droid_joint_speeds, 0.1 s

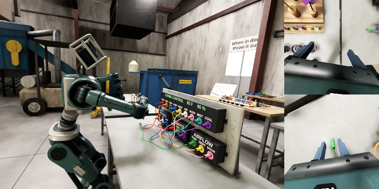R joints 73 17 -83 84 80 -61 -14, 499 70 62, 10 49 -86, 98 -20 0, 38. L joints -29 89 47 121 92 -85 16, 396 386 223, 36 -9 -93, -25 -97 0, 110. Torso joints 337. Base. Camera 77 -1038 469, 35 92 -16, 94 -35 5

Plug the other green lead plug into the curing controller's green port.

[-0.16, 0.01, -0.04, -0.10, -0.05, 0.12, -0.18, 0.65, 0.00, 0.01, 0.00, 0.00, 0.00, 0.01, 0.00, 0.00, 0.001, 0.000, 0.000, 0.00]
